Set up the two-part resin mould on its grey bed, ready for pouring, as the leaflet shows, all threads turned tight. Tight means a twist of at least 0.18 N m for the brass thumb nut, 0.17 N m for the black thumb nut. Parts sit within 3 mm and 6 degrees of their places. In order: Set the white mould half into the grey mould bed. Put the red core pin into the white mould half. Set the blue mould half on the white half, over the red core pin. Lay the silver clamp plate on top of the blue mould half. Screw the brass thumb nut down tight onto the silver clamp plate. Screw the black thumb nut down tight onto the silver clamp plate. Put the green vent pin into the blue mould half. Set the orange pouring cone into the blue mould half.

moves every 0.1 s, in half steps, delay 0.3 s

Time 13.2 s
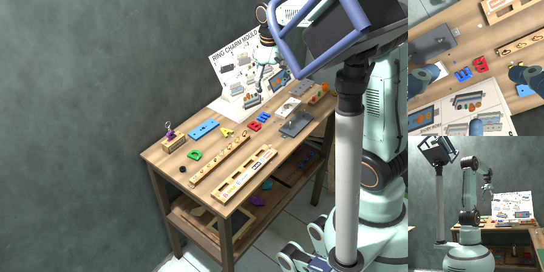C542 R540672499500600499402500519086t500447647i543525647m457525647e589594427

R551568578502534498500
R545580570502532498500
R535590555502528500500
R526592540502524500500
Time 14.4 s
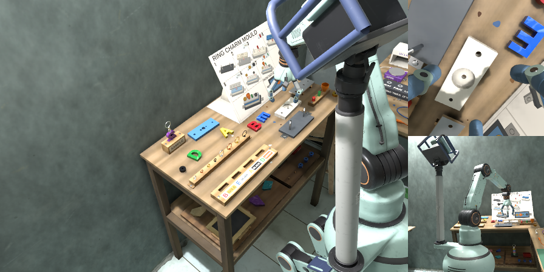C542 R561713530500600500424500565086t500448647i544525647m456525647e582607457

R498526504
R497552508
R497564508
R498560504
R500544500
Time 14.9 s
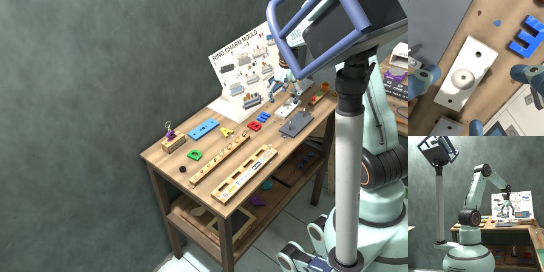C542 R561715530500600500424500565087t500448647i544525647m456525647e581608458

R500528500
R500514500
hold
hold
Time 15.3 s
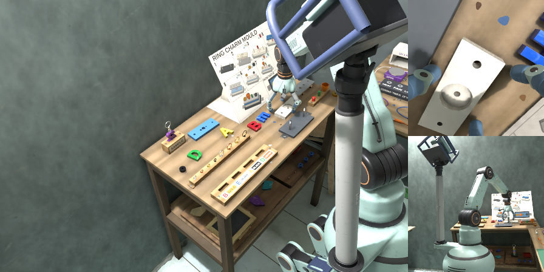C542 R560727531500600500424500565087t500448647i544525647m456525647e579613464

Rt500506500i495497500m505497500
Rt500512500i490494500m510494500
Rt500512500i490494500m510494500
Rt500503499i497498499m503498499
Rt500504499i494496499m505497499
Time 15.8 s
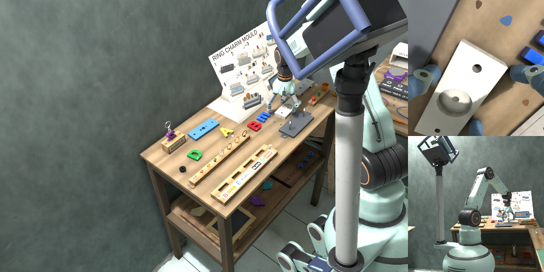C542 R560729531500600500424500565085t500449647i544525647m456525647e579613465

Rt500508498i490493498m509494498
Rm509494498
R500496500t500512498i491493498m510493498
R500490500t500513498m508492498
